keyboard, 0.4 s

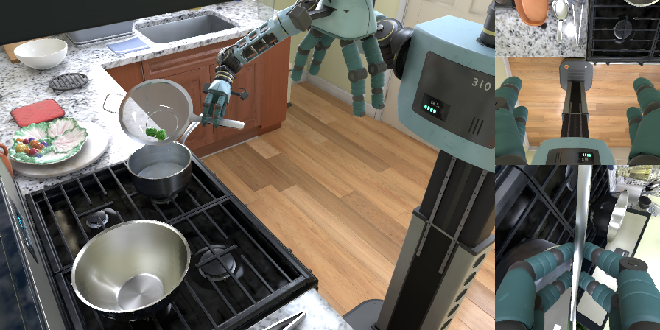R -114 647 1067, -26 54 -80, 0 -83 -56, 1, tips 19 -8 129, 19 9 131, -19 5 130, -19 -10 131. L 129 271 549, 0 100 0, -56 0 83, 112, tips 19 66 131, 19 -66 131, -19 -66 131, -19 66 131. Camera 874, 0 61 80, 100 0 0

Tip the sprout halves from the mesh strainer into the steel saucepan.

R> f12 w7 i12 j2 x1 thumb 0 -1 1 middle 0 0 1
